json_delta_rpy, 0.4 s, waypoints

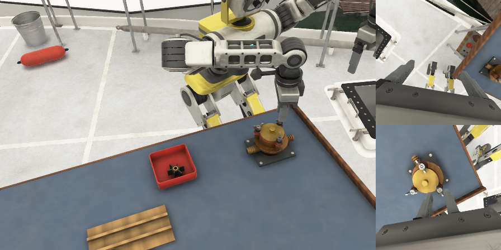R 418 -160 969, 0 0 -100, -79 61 0, 28. L 459 132 1041, 0 0 -100, 0 -100 0, 110. Base. Camera 857 -721 1642, -61 34 -72, 55 83 -8

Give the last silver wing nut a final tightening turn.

{"right": {"position": {"x": 22.7, "y": -23.0, "z": 2.7}, "rotation": {"roll": 0.1, "pitch": 0.0, "yaw": 34.5}}, "left": {"position": {"x": 0.2, "y": -0.2, "z": -0.1}}, "base": {"forward": -0.1, "left": 0.0, "turn_left": 0.0}}
